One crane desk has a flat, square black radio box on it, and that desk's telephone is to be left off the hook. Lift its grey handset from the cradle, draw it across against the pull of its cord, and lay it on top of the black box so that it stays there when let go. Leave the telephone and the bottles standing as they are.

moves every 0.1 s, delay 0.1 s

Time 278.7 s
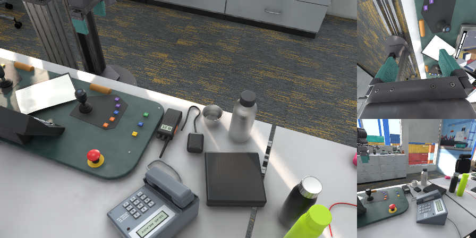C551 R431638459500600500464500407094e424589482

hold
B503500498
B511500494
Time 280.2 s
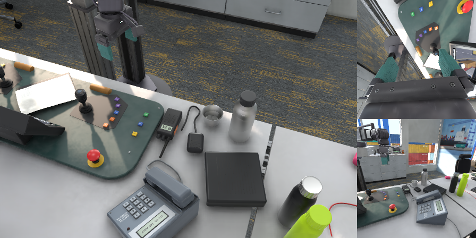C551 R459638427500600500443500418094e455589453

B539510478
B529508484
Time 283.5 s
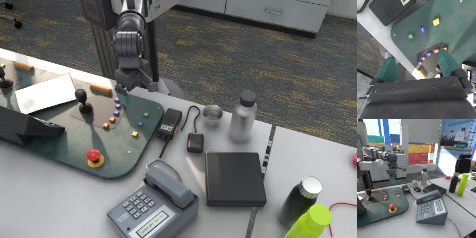C551 R466679419500600500438500422094e465629444

R500509500e500509500
hold
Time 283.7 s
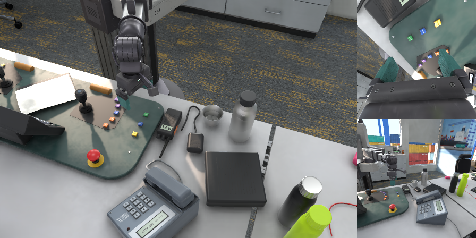C551 R466682419500600500438500422094e465633444

hold
hold
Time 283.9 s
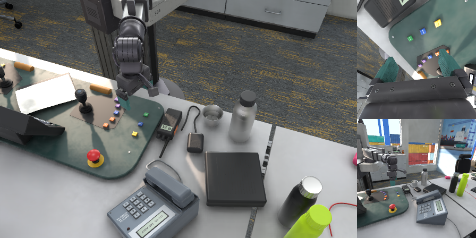C551 R466682419500600500438500422094e465633444

R501500498500500500486
R504500490499501499500
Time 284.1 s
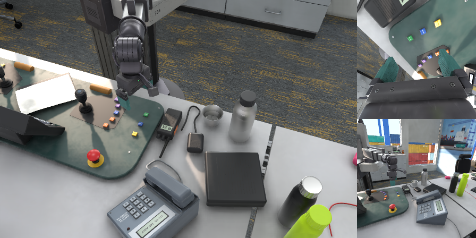C551 R466682419500600500438500422094e465633444

R507500478497502497500
R512500465495502495500
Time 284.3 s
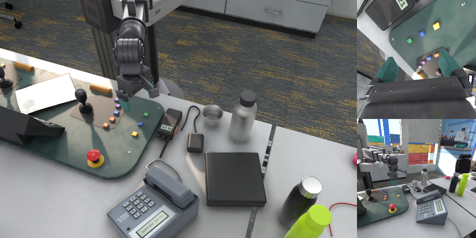C551 R467682416501600499437500423094e466633443

R516499455493502493500
R517498450493503492500
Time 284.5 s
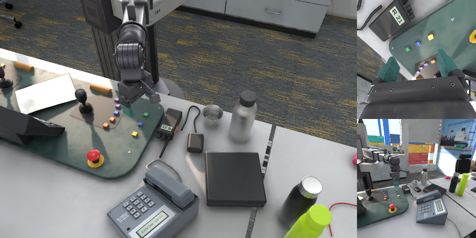C551 R470682408505600495436500423084e466633437

R517498449493504492500
R517497450492504493500
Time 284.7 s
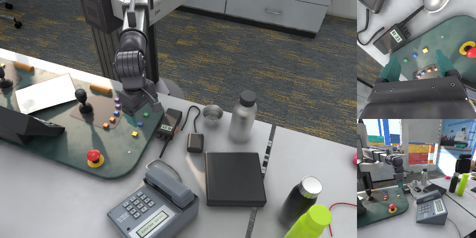C551 R473682397511599490434500425080e467633429

R518496449492503493500
R517496449492503493500
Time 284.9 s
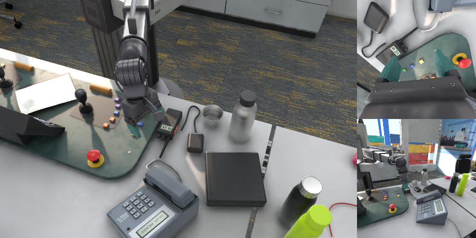C551 R477681386515598484432499427080e469633421

R517495450493504492500
R517494450493504492500
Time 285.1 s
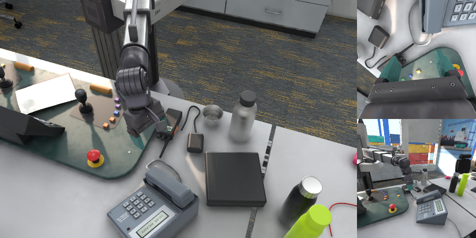C551 R481680376520596479430499429080e470633413

R517494450492503493500
R516494454493503493500
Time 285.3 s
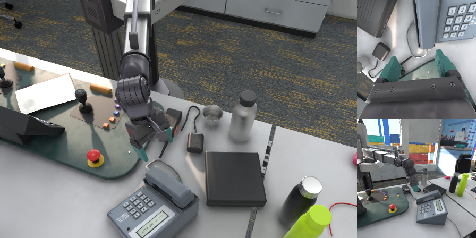C551 R485679365525593474428500431080e471633404

R514494460494503494500
R510495468495502495500
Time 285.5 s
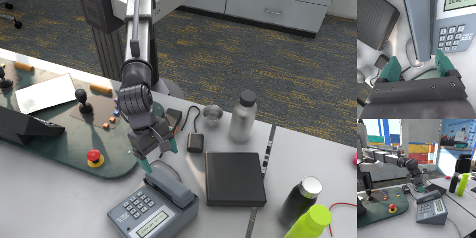C551 R488678355528591469426500432080e473633397

R507496477496501496500
R504497488497501498500
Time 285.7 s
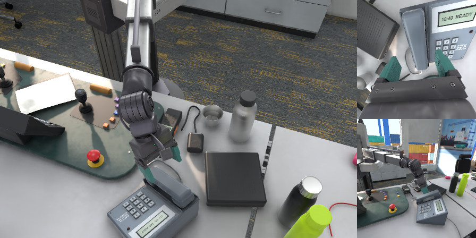C551 R490677349531589466426500433080e474633391

hold
hold
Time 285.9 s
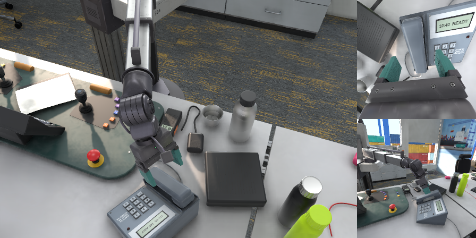C551 R491676347532588464425500434080e474633389

hold
R500501500
R500505500e500505500
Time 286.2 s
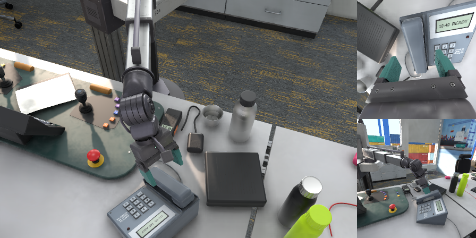C551 R491676347532588464425500434080e474633389

R500512500e500512500
R500520500e500518499
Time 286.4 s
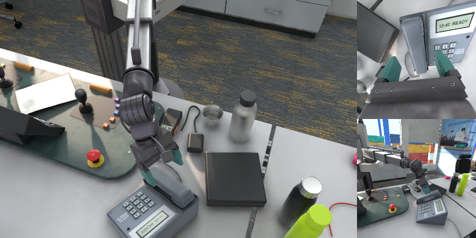C551 R491677347532588464425500434080e474634389

R500527500e501522498
R500530500e502523497
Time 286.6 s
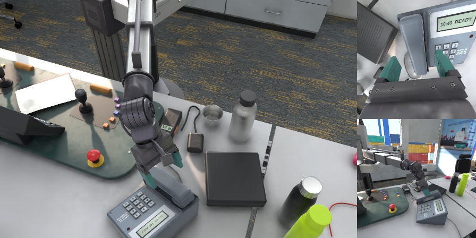C551 R491681347531588464425500434080e474638389

R500528500e501522498
R500526500e500522500
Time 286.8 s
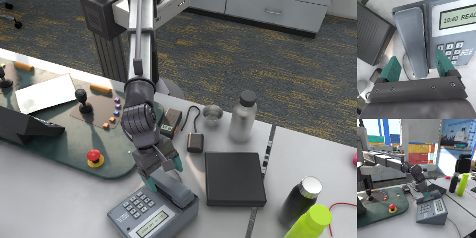C551 R491686347531589465425500434080e475643389

R500522500e498522501
R500515500e498516502
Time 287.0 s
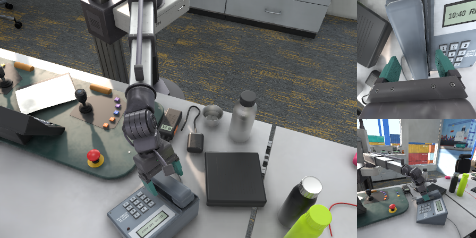C551 R491691347531589465425500434080e475648389

hold
hold
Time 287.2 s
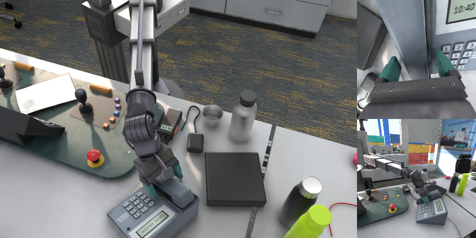C551 R491695347532588464425500434080e474652389

hold
hold
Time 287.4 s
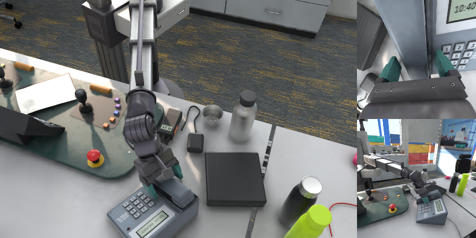C551 R491695347532588464425500434080e474652389

R500500500500500500460
R500500500500500500460
R500500500500500500460
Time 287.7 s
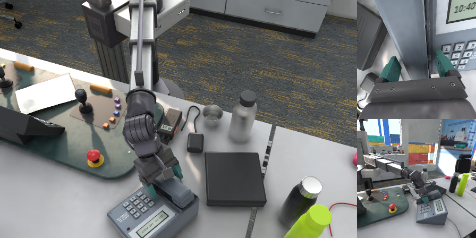C551 R491695347532588464425500434080e474652389

hold
R500500500500500500460
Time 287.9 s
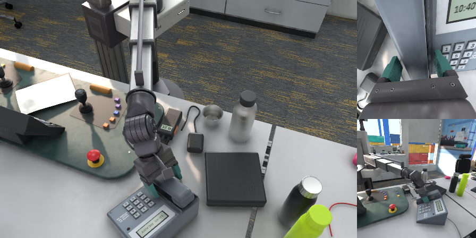C551 R491695347532588464425500434070e474652389

R500500500500500500460
R500500500500500500460
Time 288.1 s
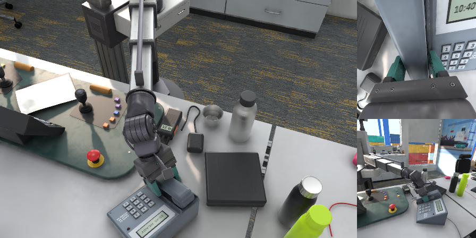C551 R491695347532588464425500434052e474652390

R500500500500500500460
R500500500500500500490
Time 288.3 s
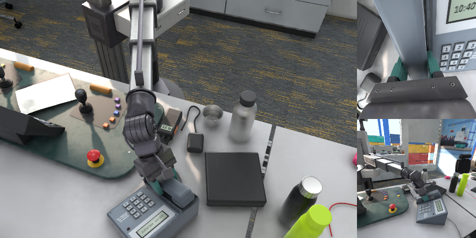C551 R491695347532588464425500434044e474652389

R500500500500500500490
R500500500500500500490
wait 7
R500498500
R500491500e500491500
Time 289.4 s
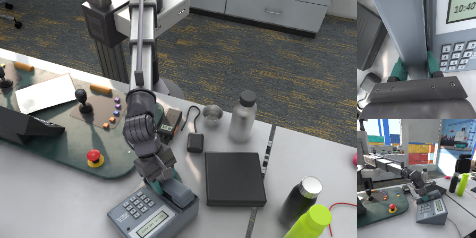C551 R491695347532588464425500434044e474652390

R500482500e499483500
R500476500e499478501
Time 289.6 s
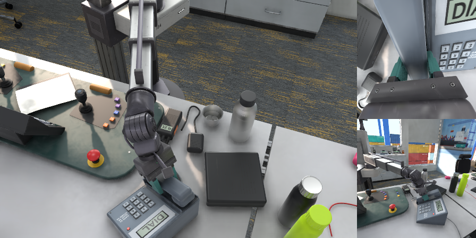C551 R491694347532588464425500434044e474651390

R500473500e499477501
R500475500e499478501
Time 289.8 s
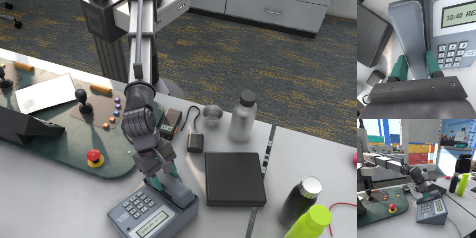C551 R491687347532588464425500434045e474646390

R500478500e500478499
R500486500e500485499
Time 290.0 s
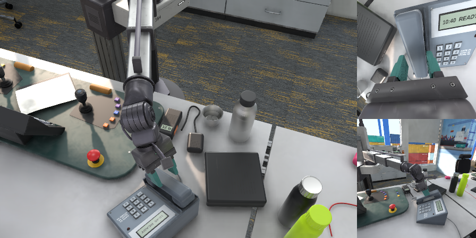C551 R491682347532588464425500434045e474641390

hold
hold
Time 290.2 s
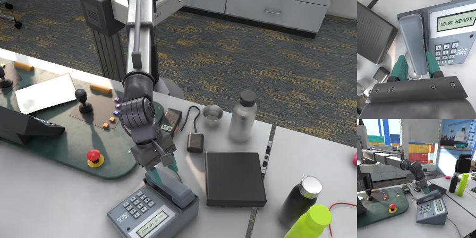C551 R491680347532588464425500434042e474637389

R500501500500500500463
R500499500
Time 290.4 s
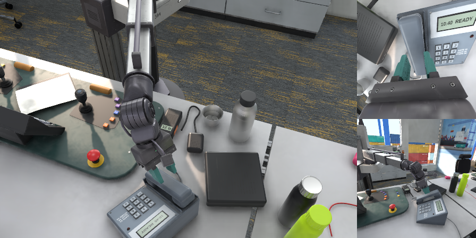C551 R491680347532588464425500434034e474637389

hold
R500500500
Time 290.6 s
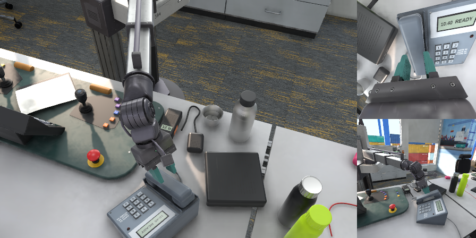C551 R491680347532588464425500434028e474637389

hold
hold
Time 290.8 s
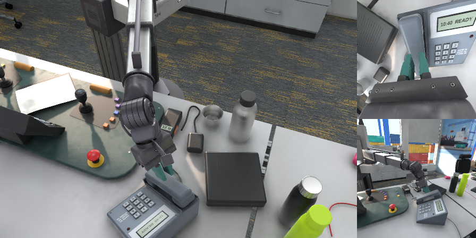C551 R491680347532588464425500434010e474637389

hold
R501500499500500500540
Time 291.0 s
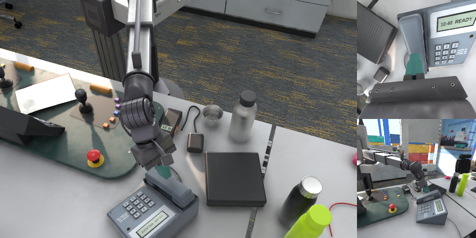C551 R491680347532588464425500434000e474637389

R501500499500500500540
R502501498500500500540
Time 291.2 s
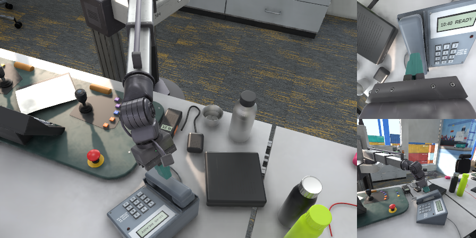C551 R491680347532588464425500434000e474637389

R503500497500501500540
R503500497500501500540
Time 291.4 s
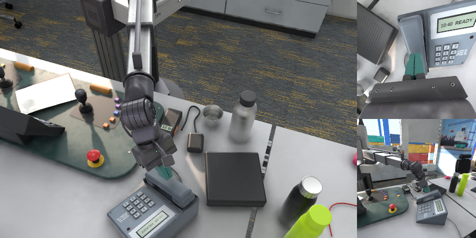C551 R492680346531588464425500434005e475637389

R503500497500500500540
R503500497500500500540
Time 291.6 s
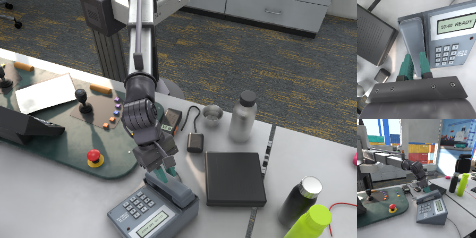C551 R492680346531588464425500434023e475637388

R502500497500500500540
R502500498500500500540
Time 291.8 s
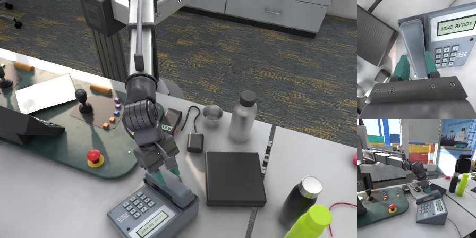C551 R493680345531588464425500434041e476637388

R501500499500500500535
R501500499
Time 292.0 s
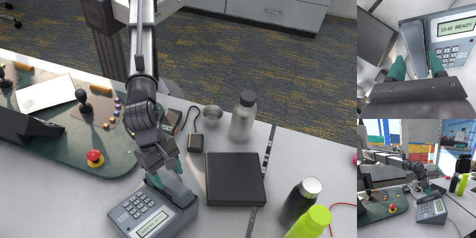C551 R493680345531588464425500434059e476637387

hold
hold
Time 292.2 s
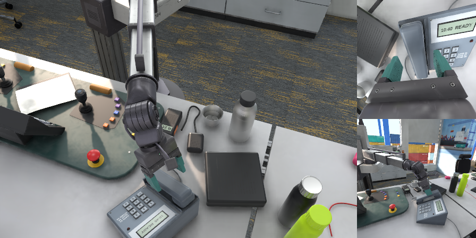C551 R493680344531588464425500434077e476637387

hold
R500501500
R500505500e500506500
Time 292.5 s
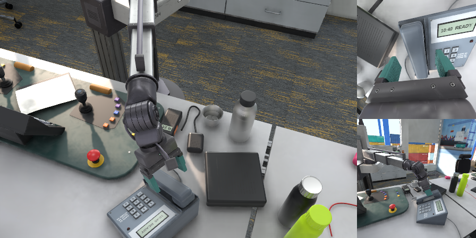C551 R493680344531588464425500434080e477637387

R500513500e500513500
R500521500e500519500
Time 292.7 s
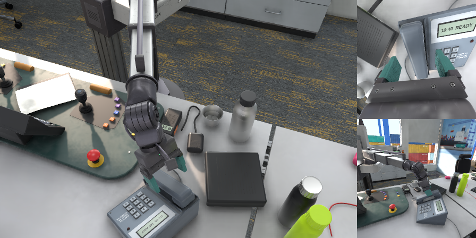C551 R493681344531588464425500434080e476638387

R500525500e501522499
R500525500e500523500
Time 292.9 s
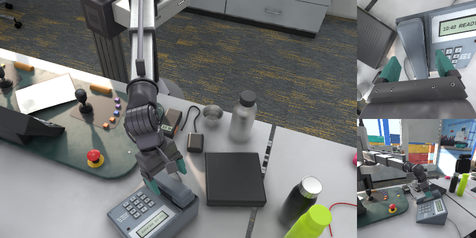C551 R493685344531588464425500434080e477642387

R500521500e499521501
R500512500e499513501
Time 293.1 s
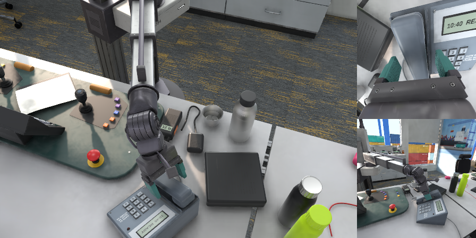C551 R493690344531588464425500434080e477647387

hold
hold
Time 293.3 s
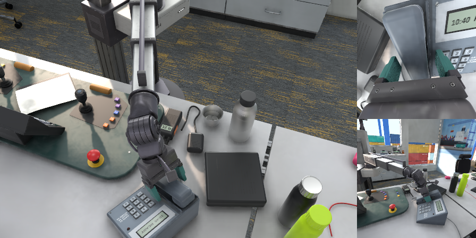C551 R493693344531588464425500434080e476650387

R500500500500500500460
R500500500500500500460
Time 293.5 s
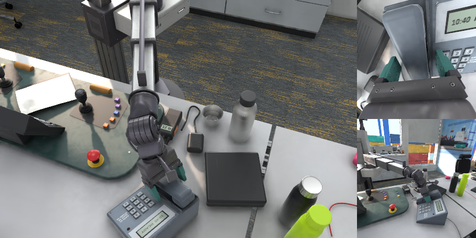C551 R493693344531588464425500434080e476650387

R500500500500500500460
hold
R500500500500500500460
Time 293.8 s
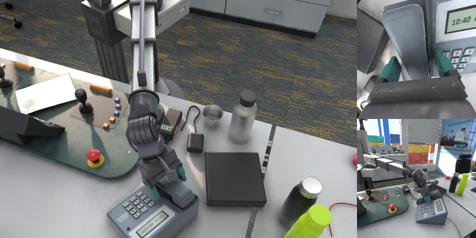C551 R493693344531588464425500434075e476650387

R500500500500500500460
R500500500500500500460
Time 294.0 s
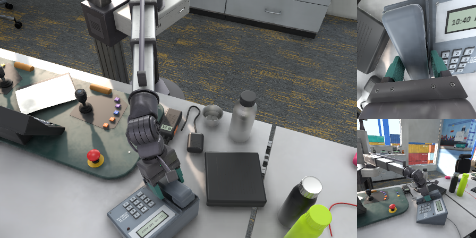C551 R493693344531588464425500434057e476650387

R500500500500500500460
R500500500500500500460
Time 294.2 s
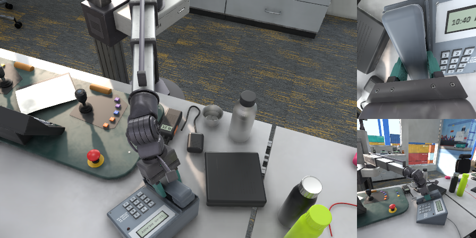C551 R493693344531588464425500434044e476650387

R500500500500500500490
R500500500500500500490
R500500500500500500490
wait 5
R500499500
R500494500e500494500
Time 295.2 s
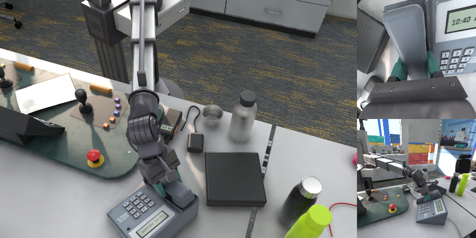C551 R493693344531588464425500434044e476650387

R500486500e500486500
R500478500e499480501
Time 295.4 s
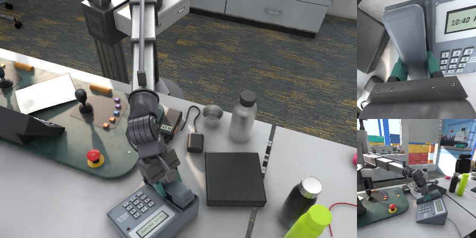C551 R493692344531588464425500434044e476649387

R500473501e499477502
R500472501e499477502
